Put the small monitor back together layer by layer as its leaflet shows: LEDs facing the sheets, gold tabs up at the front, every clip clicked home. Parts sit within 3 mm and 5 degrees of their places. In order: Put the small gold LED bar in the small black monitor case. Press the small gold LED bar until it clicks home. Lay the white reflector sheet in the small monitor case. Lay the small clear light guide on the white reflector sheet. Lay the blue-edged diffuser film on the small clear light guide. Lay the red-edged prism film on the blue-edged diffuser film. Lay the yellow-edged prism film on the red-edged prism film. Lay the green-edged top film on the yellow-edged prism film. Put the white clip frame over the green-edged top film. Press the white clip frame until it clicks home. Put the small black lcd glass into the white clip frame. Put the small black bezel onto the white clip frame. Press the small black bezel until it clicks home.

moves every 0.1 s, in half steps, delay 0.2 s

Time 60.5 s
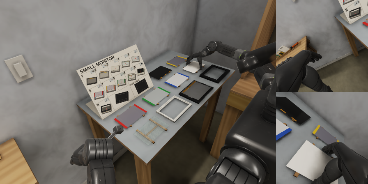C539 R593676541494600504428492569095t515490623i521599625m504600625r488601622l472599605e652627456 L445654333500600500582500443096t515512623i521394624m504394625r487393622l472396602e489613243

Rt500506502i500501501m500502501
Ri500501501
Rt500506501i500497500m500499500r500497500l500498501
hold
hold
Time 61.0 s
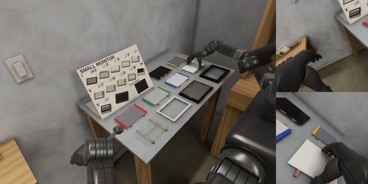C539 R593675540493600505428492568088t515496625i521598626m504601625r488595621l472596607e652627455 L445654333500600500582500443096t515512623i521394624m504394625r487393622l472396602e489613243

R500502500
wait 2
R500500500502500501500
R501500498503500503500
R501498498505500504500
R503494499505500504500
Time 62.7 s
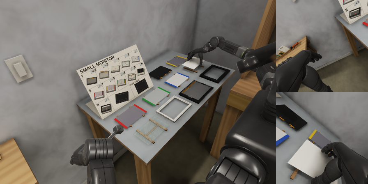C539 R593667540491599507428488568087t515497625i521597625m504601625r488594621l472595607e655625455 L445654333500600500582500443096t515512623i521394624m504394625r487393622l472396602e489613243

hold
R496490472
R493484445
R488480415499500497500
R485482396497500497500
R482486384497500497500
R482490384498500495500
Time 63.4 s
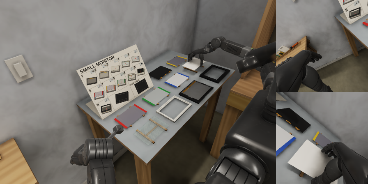C539 R591664526492599507428490568087t515497625i521597625m504601625r488594621l472595607e666623450 L445654333500600500582500443096t515512623i521394624m504394625r487393622l472396602e489613243

R480494383496498494500
R480496383496498494500
R480498383495498496500
R480500383495500496500
R482504384496500494500
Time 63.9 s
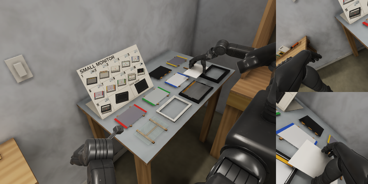C539 R587663499496600506427494568087t515497625i521597625m504601625r488594621l472595607e677622444 L445654333500600500582500443096t515512623i521394624m504394625r487393622l472396602e489613243

R481506386496498494500
R482510397
R484514409497500497500
R489518433
R493520456
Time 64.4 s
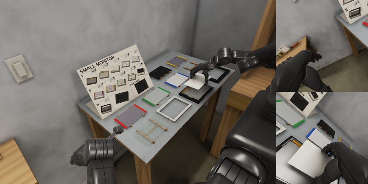C539 R583664472500600504427497568087t515497625i521597625m504601625r488594621l472595607e679622442 L445654333500600500582500443096t515512623i521394624m504394625r487393622l472396602e489613243

R496514479498498499500
R499506493
hold
hold
hold
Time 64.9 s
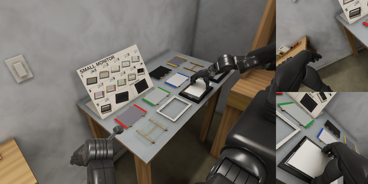C539 R582668464501600503426499568087t515497625i521597625m504601625r488594621l472595607e679622442 L445654333500600500582500443096t515512623i521394624m504394625r487393622l472396602e489613243

hold
hold
R499500502
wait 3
R500510500
R500518500
R500520500
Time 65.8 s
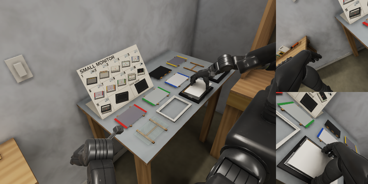C539 R582668464501600503426499568087t515497625i521597625m504601625r488594621l472595607e679622442 L445654333500600500582500443096t515512623i521394624m504394625r487393622l472396602e489613243

R499512502
R501508503
R500504500
R498502499
R494500498
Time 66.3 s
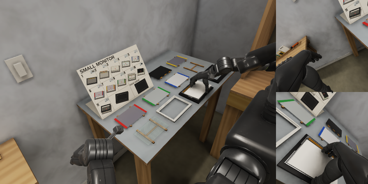C539 R582672464501600503426499568087t515497625i521597625m504601625r488594621l472595607e679623442 L445654333500600500582500443096t515512623i521394624m504394625r487393622l472396602e489613243

R494498500501500498500
R494498500
hold
Rt501503500
Rt500501500m500499500
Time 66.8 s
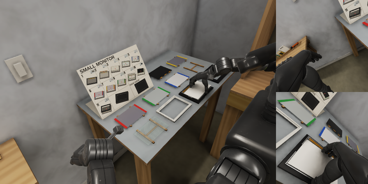C539 R581672464502600503426499568087t514496625i521597625m504601625r488594621l472595607e677623443 L445654333500600500582500443096t515512623i521394624m504394625r487393622l472396602e489613243

Rt500499500i500501500m500501500r500501500
Ri500502500m500502500r500502500l500501499
Rt500498500i500503500m500503500r500503500l500502499
Rt500498500i500503500r500503500l500503499
hold
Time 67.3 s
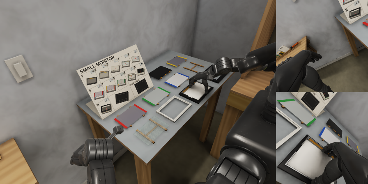C539 R581672464502600503426499568092t514494624i521600625m504602625r488596622l472594607e677623443 L445654333500600500582500443096t515512623i521394624m504394625r487393622l472396602e489613243

hold
hold
R499494502m500502500
R499490502
R500482500l500501500
R500476500t501497500i500503500m500501500r500507500l500506497
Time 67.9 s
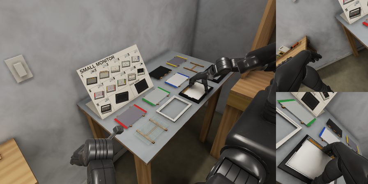C539 R581671464502600503426499568094t514493624i521601625m504604625r488598622l472597606e677623443 L445654333500600500582500443096t515512623i521394624m504394625r487393622l472396602e489613243

R500470500t501497499i500503499r500508500
R500472500
R500482500t500499500i500501500
hold
hold
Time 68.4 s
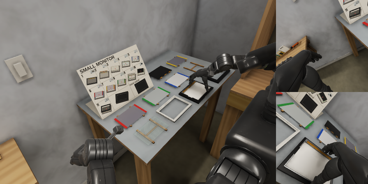C539 R580665464502600503426499568096t515490624i521604624m504605625r488605622l472603603e677622443 L445654333500600500582500443096t515512623i521394624m504394625r487393622l472396602e489613243

hold
R483496484t500496498i500504498m500504499r500504499l500504497e484496513
R463492465e468496525
R439490444499500502500r500503499l500504497
R427492430
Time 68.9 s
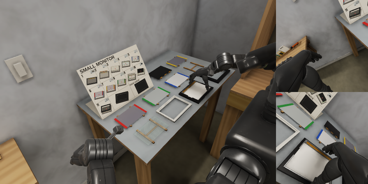C539 R578665462502600503426499568096t515487622i521605625m504607625r488608621l472604602e674622446 L446654333500600500582500443096t515512623i521394624m504394625r487393622l472396602e489613243

R419494425
R420494423501500503500
R420496423e382500539
R420498423499502502500l499504498e374498532
R420500423499502502500e367498522
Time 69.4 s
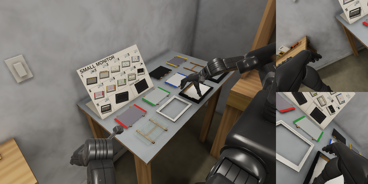C539 R558663442500600503427498568096t515485622i521604625m504609624r488609620l473604602e649623457 L445654333500600500582500443096t515512623i521394624m504394625r487393622l472396602e489613243

R420500423e366502513
R421500424499500502500l500499500e368502499
R419500425498500504500l500499500e370502489
R421504424e373502477
R423506424501500503500e378504470
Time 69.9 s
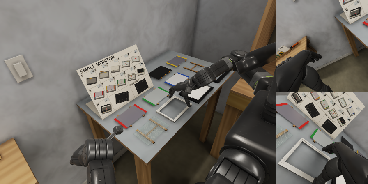C539 R540663425499600502427497569096t515485622i521604625m504609624r488609620l472607600e615623458 L445654333500600500582500443096t515512623i521394624m504394625r487393622l472396602e489613243

R421504424501500503500e384504462
R421508424t500499500e389506454
R421510424498500504500e395508445
R424514427e405508443
R434518435
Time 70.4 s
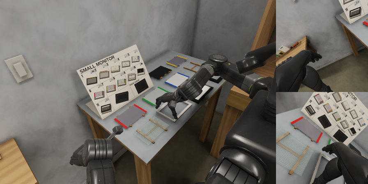C539 R519665405497600502427496569096t515485622i521604625m504609624r488609620l472607600e586624447 L445654333500600500582500443096t515512623i521394624m504394625r487393622l472396602e489613243

R443520444
R462522460
R478524475501500503500
R491514490
hold
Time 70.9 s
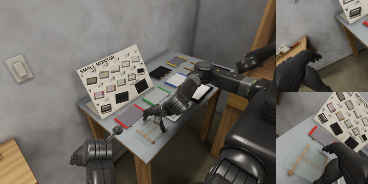C539 R505671391497600502428496569096t515485622i521604625m504609624r488609620l472607600e572627437 L445654333500600500582500443096t515512623i521394624m504394625r487393622l472396602e489613243

hold
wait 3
R504498500
hold
R504498500
hold
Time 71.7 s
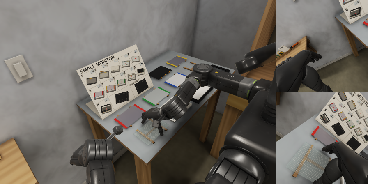C539 R504672390496600503428495569096t515485622i521604625m504609624r488609620l472607600e572628436 L445654333500600500582500443096t515512623i521394624m504394625r487393622l472396602e489613243

hold
R502500501
R502504501
R502510501498500499500
R502510501
R502510501
R502508501
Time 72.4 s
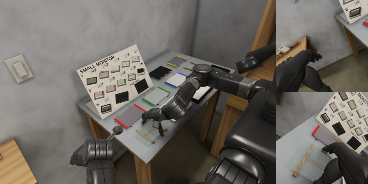C539 R504674390496600502428496569096t515485622i521604625m504609624r488609620l472607600e572629436 L445654333500600500582500443096t515512623i521394624m504394625r487393622l472396602e489613243

R503508499
R503508499
R503506499
R504504500i500505498
R504502500i500504498
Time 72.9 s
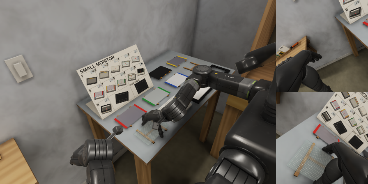C539 R504676390496600502428496569096t515485622i521605624m504609624r488609620l472607600e572630436 L445654333500600500582500443096t515512623i521394624m504394625r487393622l472396602e489613243

R502502501
R502498501
Rt500501500
Ri500503498
hold
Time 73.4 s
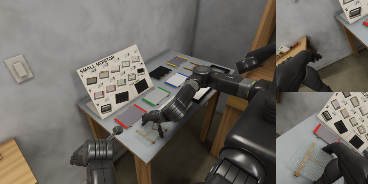C539 R504677390496600502428496569096t515485621i521605624m504609624r488609620l472607600e572631436 L445654333500600500582500443096t515512623i521394624m504394625r487393622l472396602e489613243

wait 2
R502496501
Rt500503502i500497501m500497501r500497501l500498502
Rt500508503i500491501m500491501r500491501l500494504
Rt500512503i500489501m500488501r500488501l501491505
Rt501500500i501501500m500488500r500489500
Rt500503501i500500501m500502500r500496500
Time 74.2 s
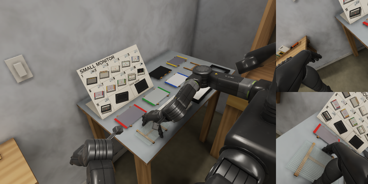C539 R504676390496600502428496569096t515487623i521599625m504600625r488601621l472601604e572630436 L445654333500600500582500443096t515512623i521394624m504394625r487393622l472396602e489613243

R503498499t500507502i500498501r500499500l500499501
Rt499509503
Rm501500500l500499501
Rt499507502
R502496501m500499500
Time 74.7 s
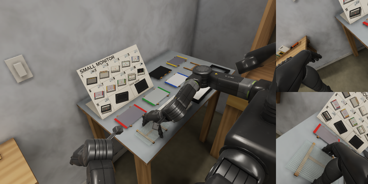C539 R504676390496600502428496569096t515487623i521600626m504602625r487599621l472598606e572630436 L445654333500600500582500443096t515512623i521394624m504394625r487393622l472396602e489613243

R502494501
R502492501
R502488501
R503484499
R504480500
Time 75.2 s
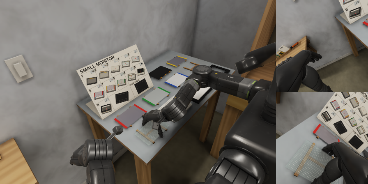C539 R504675390496600502428496569096t515487623i521601626m504601625r487600621l472597606e572630436 L445654333500600500582500443096t515512623i521394624m504394625r487393622l472396602e489613243

R504476500
R502472501
R502470501
R502470501
R503480499
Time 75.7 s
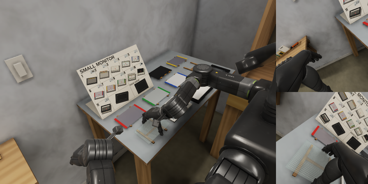C539 R504670390496600502428496569096t515487623i521601626m504601625r487600621l472597606e572627436 L445654333500600500582500443096t515512623i521394624m504394625r487393622l472396602e489613243

R503488499
hold
hold
hold
R521490517
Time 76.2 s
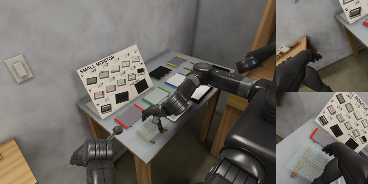C539 R504667390496600502428496569096t515487623i521601626m504601625r487600621l472597606e572626436 L445654333500600500582500443096t515512623i521394624m504394625r487393622l472396602e489613243

R539482536t498506502e536470533
R560480558501500498500e560454549
R571484569e576464556
R581488575502500496500e586486553
R580490577502500496500e594494550
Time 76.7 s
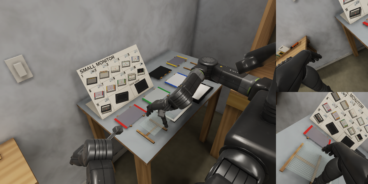C539 R514664400497600502428496569096t514487623i521601626m504601625r487600621l472597606e583620445 L445654333500600500582500443096t515512623i521394624m504394625r487393622l472396602e489613243

R580492577502500494500e600494546
R580494577502500494500t500505502e605496540
R580494577502500494500e612500534
R582494578502500494500e617498525
R583498576502500494500e620502518
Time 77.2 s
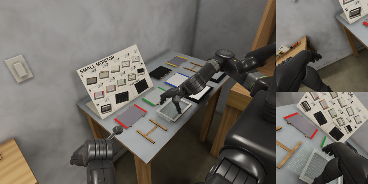C539 R536663422501600504427498569096t514487623i521601626m504601625r487600621l472597606e609619457 L445654333500600500582500443096t515512623i521394624m504394625r487393622l472396602e489613243

R582498578502500494500e621506507
R580498577502500494500e619514500
R580500577502500494500e623506491
R582502578
R580502577503500497500
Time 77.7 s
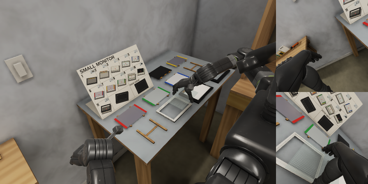C539 R556663442505600506427500568096t514487623i521601626m504601625r487600621l472597606e639621459 L445654333500600500582500443096t515512623i521394624m504394625r487393622l472396602e489614243

R580506577502500496500
R577508576502500496500
R571508569502500496500
R562512559
R545514543
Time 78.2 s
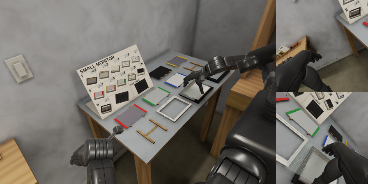C539 R574665460508599507427501568096t514487623i521601626m504601625r487600621l472597606e666622450 L445654333500600500582500443096t515512623i521394624m504394625r487393622l472396602e489613243

R529516529
R513512514503500499500
Rt501505502r500497501
R500498500
hold
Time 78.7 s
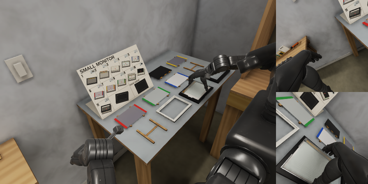C539 R580668465508599508427500568096t515487623i521601626m504601625r487600621l472597606e673622446 L445654333500600500582500443096t515512623i521394624m504394625r487393622l472396602e489613243

Rr501499500
Rt499505502
hold
R498498499r500498501
Rt499507502i500496500m500499500l500499501
R498500499
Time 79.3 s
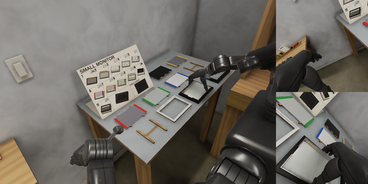C539 R579668465508599508427500568096t515487623i521601626m504601625r488600621l472597606e673622446 L445654333500600500582500443096t515512623i521394624m504394625r487393622l472396602e489613243

hold
Ri500496501r500499500
R500498500
R500500500501500498500
R500506500502500494500
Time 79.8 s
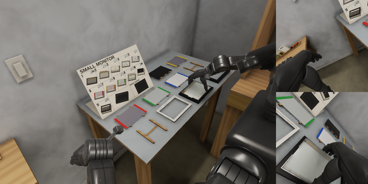C539 R579668465509599508427500568096t515488623i521600625m504601625r488600622l473594607e672622446 L445654333500600500582500443096t515512623i521394624m504394625r487393622l472396602e489613243

R501510498504500491500
R501512498505500489500
R499510497504500491500
R500510500
R500508500
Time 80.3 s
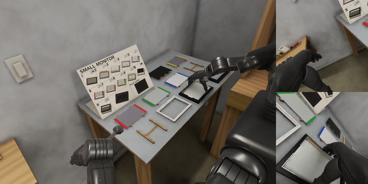C539 R579670465515598511427503568096t515488623i521600625m504601625r488600622l473594607e669623448 L445654333500600500582500443096t515512623i521394624m504394625r487393622l472396602e489613243

R502506501
R501506498
R499504497
R497502497
R497502497
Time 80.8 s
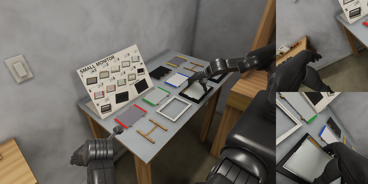C539 R579671465515598512427503569096t515488623i521601625m504601625r488601622l473594607e669623449 L445654333500600500582500443096t515512623i521394624m504394625r487393622l472396602e489613243

Rt500503501i500497501r500499500l500501500
Rt501500500i501500500r501500500l500501500
Rt500499500i500501500m500501500r500501500
Rt500499499i500502500m500502500r500502500l500501499
hold
Rt500501500i501502500
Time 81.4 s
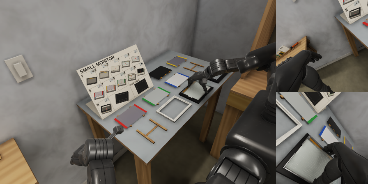C539 R579672465515598512427503569096t515486622i520601625m503601625r488601622l473594607e668623449 L445654333500600500582500443096t515512623i521394624m504394625r487393622l472396602e489613243

Rt500503501m501502500
Ri502502499
Rt500502501i502503499
hold
hold
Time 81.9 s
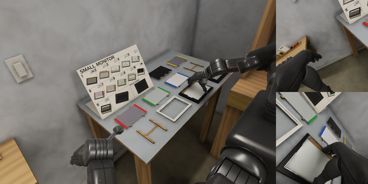C539 R579671464515598512427503569096t515488623i520601626m504603625r488602622l473593608e668623449 L445654333500600500582500443096t515512623i521394624m504394625r487393622l472396602e489613243

Ri502505498
R500500500
R500496500i503505498
R500488500
R500480500i502506497
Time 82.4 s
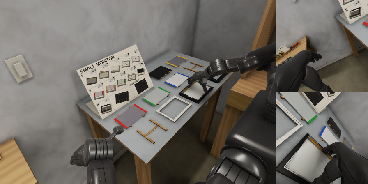C539 R579671464515598512427503569096t515489623i521601626m504604625r488602622l473593608e668623449 L445654333500600500582500443096t515512623i521394624m504394625r487393622l472396602e489613243

R500474500t500498499i500507498m500503500r500504500l499506497
R500470500t500497499i499507497m500505499r500506499l499510495
R500474500i499504498m500504499r500505499l499512494
R500486500
hold
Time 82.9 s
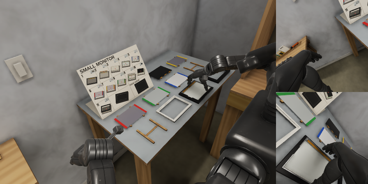C539 R579665464516598512427503568096t515486622i521608623m504608624r488608621l473601604e668622449 L445654333500600500582500443096t515512623i521394624m504394625r487393622l472396602e489613243

Rl499504498
hold
R498498504t500501500
R489490517499500502500i500499500m500499500
R476484536498500506500
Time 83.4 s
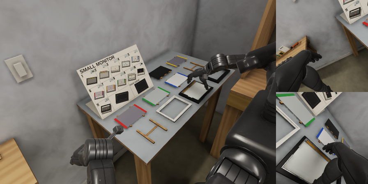C539 R578665465516598512427504568096t515487622i521608623m504608624r488608621l472606601e668622449 L445654333500600500582500443096t515512623i521394624m504394625r487393622l472396602e489613243

R463484558498500510500i500499501e478494512
R453490576497500512500i500498501e470494515
R448496582496500516500i500500501
R447502584495500517500
R447510584495500517500
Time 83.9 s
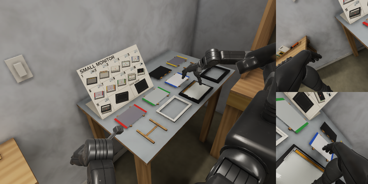C539 R569663479508599509427500568096t515487622i521606624m504608624r488608621l472606601e661621452 L445654333500600500582500443096t515512623i521394624m504394625r487393622l472396602e489613243

R449516580495500517500
R455524570498500514500
R463530556499502513500
R476532536
R490528520500500504500
